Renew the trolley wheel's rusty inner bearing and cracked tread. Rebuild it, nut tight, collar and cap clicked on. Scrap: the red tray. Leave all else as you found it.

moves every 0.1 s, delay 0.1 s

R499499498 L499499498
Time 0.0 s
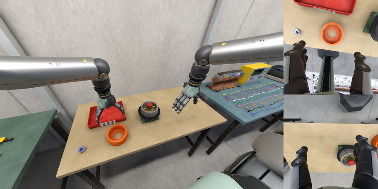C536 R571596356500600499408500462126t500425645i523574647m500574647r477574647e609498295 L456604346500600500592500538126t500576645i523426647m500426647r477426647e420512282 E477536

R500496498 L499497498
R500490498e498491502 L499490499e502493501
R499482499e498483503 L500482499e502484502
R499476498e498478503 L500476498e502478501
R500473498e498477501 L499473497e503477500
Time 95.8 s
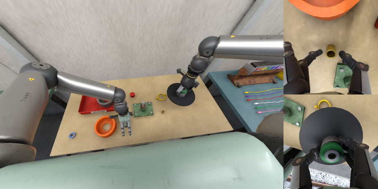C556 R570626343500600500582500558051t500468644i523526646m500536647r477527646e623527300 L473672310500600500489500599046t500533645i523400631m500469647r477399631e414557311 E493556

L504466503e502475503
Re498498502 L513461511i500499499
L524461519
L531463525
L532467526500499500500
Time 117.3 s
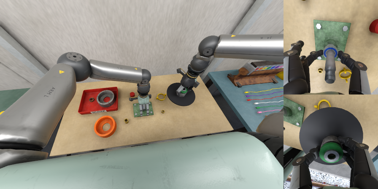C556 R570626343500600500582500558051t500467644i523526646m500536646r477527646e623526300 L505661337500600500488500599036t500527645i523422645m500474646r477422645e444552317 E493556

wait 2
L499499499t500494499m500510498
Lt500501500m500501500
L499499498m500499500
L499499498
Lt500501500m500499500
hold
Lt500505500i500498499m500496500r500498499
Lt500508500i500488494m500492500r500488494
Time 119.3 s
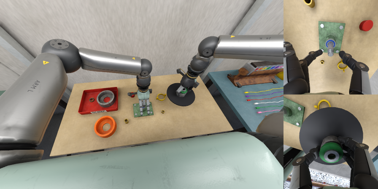C556 R570626343500600500582500558051t500467644i523526646m500536646r477527646e623527300 L504640336500600501488499599045t500532645i523400631m500469647r477403634e439538316 E493556

L468503473
L463521469e466509497
L463529469
L464532469
L466533469r500496497
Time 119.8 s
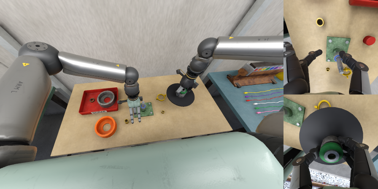C556 R570628343500600500582500558051t500467644i523526646m500536646r477527646e623527301 L488650323500600500488500599046t500533645i523400631m500469647r477404635e425542315 E493556

L469529472
L472526475
L479518482r500496496
L487510489r500496497
L494505494
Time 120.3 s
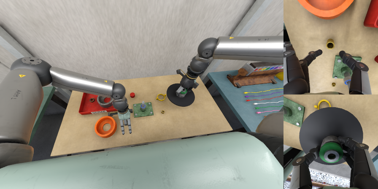C556 R570627343500600500582500558051t500467644i523526646m500536646r477527646e624527301 L474663311500600500488500599046t500533645i523400631m500469647r477401632e412552311 E493556

hold
L499499499
hold
hold
hold
L499504499
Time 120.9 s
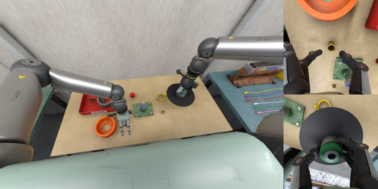C556 R570628343500600500582500557051t500467644i523526646m500536646r477527646e623527300 L473664310500600500488500599046t500533645i523400631m500469647r477398629e411553310 E493556

L500510499
L500517500
L499521500
L499518499
L499512499
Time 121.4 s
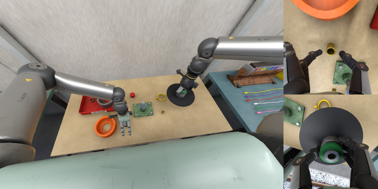C556 R570628343500600500582500558051t500467644i523526646m500536646r477527646e623527300 L473671310500600500488500599046t500533645i523400631m500469647r477398629e412558310 E493556

L499506498
hold
hold
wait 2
Lt500496500i500498498m500504500
Lt500492500m500507500
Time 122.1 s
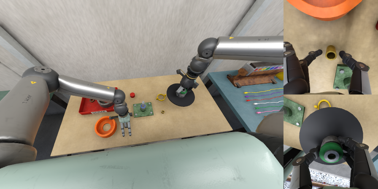C556 R570627343500600500582500558051t500467644i523526646m500536646r477527646e623527300 L473675310500600500488500599046t500533645i523400631m500469647r477398629e412560310 E493556

Lt500490500m500510500
Lt500498499m500502499
Lt500494499i500498498m500508498r500502502
Lt500498500i500497497m500502500r500500499
Lt500495500m500504501r500500499
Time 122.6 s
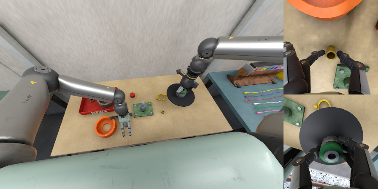C556 R570627343500600500582500558051t500467644i523526646m500536646r477527646e623527300 L473675310500600500488500599030t500525645i523401632m500477646r477398629e412560310 E493556

Lt500498499m500502499r500499499
Lt500493498i500499499m500510497r500502502
Lt500489496i500502502m500517493r500504504
L500496499t500488496i500505504m500518493r500506505
L500490499t500487496i500506504m500519493r500506505
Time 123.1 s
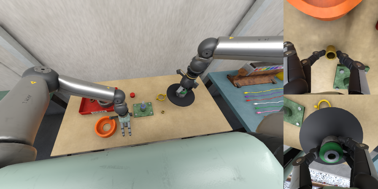C556 R570627343500600500582500558051t500467644i523526646m500536646r477527646e623527300 L473675310500600500488500599025t500523645i523402634m500480646r477400631e412560310 E493556

L503480501t500491497i500506504m500512496r500506505
L508470506t500495499i500506504m500507498r500507505
L516463513t500494499i500507504m500509498r500507505
L523461518t500493498i500507504m500511496r500507504e520475509
L529460523t500491497i500505503m500513495r500507504e526473510
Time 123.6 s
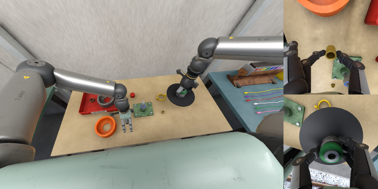C556 R570627343500600500582500558051t500467644i523526646m500536646r477527646e624527301 L479661315500600500488500599025t500522645i523413641m500480646r477410639e417550313 E493556

L531462525t500490497i500505503m500515495r500506504
L531462525t500489496m500517494r500506503
L530462525t500488496i500502501m500519493r500504502e530476505
L529466524500500500500r500502501e534469503
L528472523i500501500r500502501e534475502
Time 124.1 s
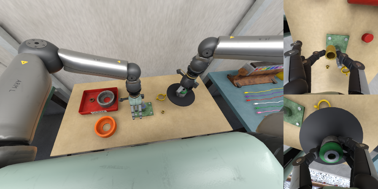C556 R570627343500600500582500558051t500467644i523526646m500536646r477527646e623527300 L494642327500600500488500599024t500522645i523419644m500480646r477419644e428539315 E493556

L523482518m500518493e527489501
L514495511e517499501
L505503505i500502501e509504501
Le505501500
hold
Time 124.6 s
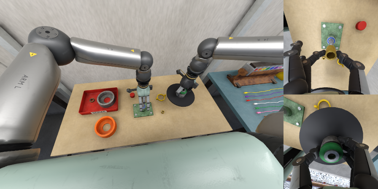C556 R570628343500600500582500558051t500467644i523526646m500536646r477527646e623527300 L505636336500600500488500599024t500522645i523420644m500481646r477420645e440533316 E493556

hold
hold
hold
L499504499
L499508499
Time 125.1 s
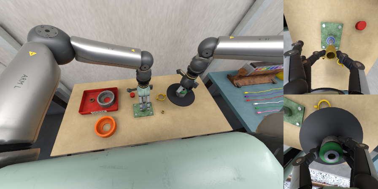C556 R570627343500600500582500558051t500467644i523526646m500536646r477527646e623527300 L505635337500600500488500599024t500522645i523422645m500481646r477420645e440532316 E493556

L499511498
L499512498
L499512498
L499512499
L499514499
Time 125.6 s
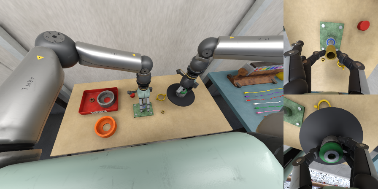C556 R570627343500600500582500558051t500467644i523526646m500536646r477527646e623527300 L505642337500600500488500599024t500522645i523422645m500481646r477420645e442537316 E493556

L499516498
L499519498
L499522499
L499518499
L499513498
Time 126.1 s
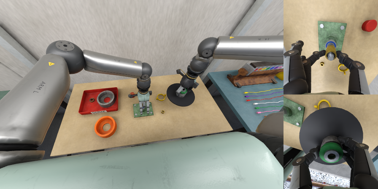C556 R570627343500600500582500558051t500467644i523526646m500536646r477527646e623527300 L505652337500600500488500599024t500522645i523422645m500481646r477420645e443543317 E493556

L499508498
L499506498
hold
hold
hold
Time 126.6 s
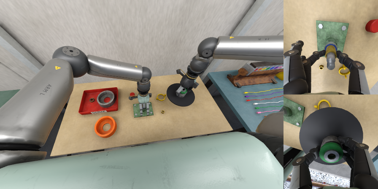C556 R570627343500600500582500558051t500467644i523526646m500536646r477527646e623527300 L505657337500600500488500599024t500522645i523422645m500481646r477420645e444547317 E493556

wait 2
Lt500494498m500509497
L499499499t500501500m500501500
Lm500499500
hold
Lt500501500
Lm500499500
R495497498 Lt500505500i500498499m500496500r500499499
R491497498 L499498498t500509500i500487493m500490500r500488493
R485497497 L499493498i500486492m500492500r500486492
R480496496 L499486499t500505500i500487492r500487492
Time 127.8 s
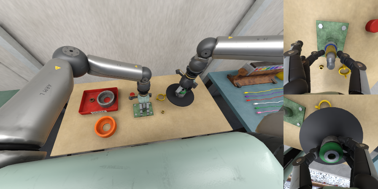C556 R568627343500600500582500558051t500467644i523526646m500536646r477527646e622527301 L505656336500600500488500599036t500528645i523418643m500474646r477418643e444546317 E493556

R473496495 L498476499i500488492r500488491
R467497494 L497467497i500490492r500490492
R464497493 L493460496500503500500i500493494
R464497494e473495520 L485461492501506500500e484471496
R463497494e472495519 L471476485502513500500
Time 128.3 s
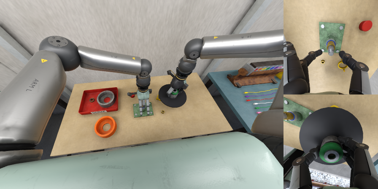C556 R553627341500600500582500557051t500467644i523526646m500536646r477527646e613526310 L504642336500600500490500599045t500532645i523401633m500469646r477399631e440538316 E493556

R463496493e471497518 L458495479503519500500i500496496r500499499
R462496493e470498517 L451506476503522500500
R462497494e469499516 L451509476503522499500
R463498494e468500515 L452510475503522499500
R463497495e466500514 L453510476503522499500
